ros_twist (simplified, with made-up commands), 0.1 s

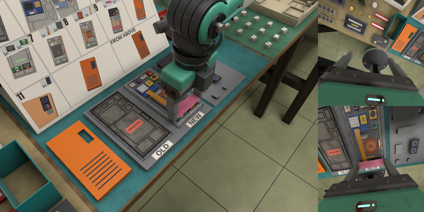R 435 -221 40, -1 -1 -100, -23 -97 1, 76. L 499 183 234, 0 0 -100, 0 -100 0, 110. Camera 306 128 467, 31 -56 -77, -87 -49 1

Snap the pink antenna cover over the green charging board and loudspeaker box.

right_twist: {linear: {x: 0.000, y: 0.000, z: -0.020}, angular: {x: 0.00, y: 0.00, z: 0.00}}
right_gripper: {position: 0.073}
left_twist: {linear: {x: 0.000, y: 0.000, z: 0.000}, angular: {x: 0.00, y: 0.00, z: 0.00}}
left_gripper: {position: 0.110}
